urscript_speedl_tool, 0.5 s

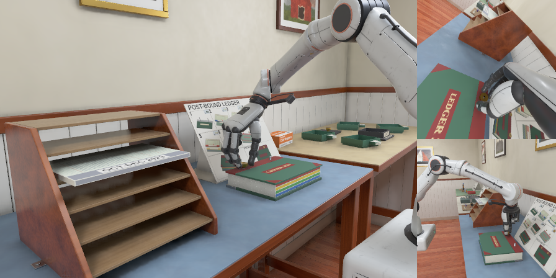R 110 270 1058, 0 100 1, -86 0 -51, 26, tips 28 40 177, 31 91 179, 1 83 178, -14 59 88, -31 58 80. Base. Camera 351, 0 18 98, 100 2 0

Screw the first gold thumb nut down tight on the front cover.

speedl(in_tool([0.000, 0.000, 0.000, 0.00, 0.00, 0.00]), a=5)
rq_move(237)
set_thumb([-0.016, 0.029, -0.004])
set_index([0.009, -0.031, -0.003])
set_middle([0.022, -0.004, -0.004])
set_ring([0.000, 0.000, 0.000])
set_little([0.000, 0.000, 0.000])
set_base([0.000, 0.000, 0.000])
